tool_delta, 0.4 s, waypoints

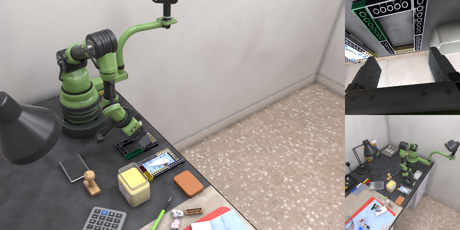R -100 746 808, 40 87 29, -59 0 81, 89. Camera 807, 1 63 77, 100 -2 0

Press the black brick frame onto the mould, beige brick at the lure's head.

R520501534500500500500
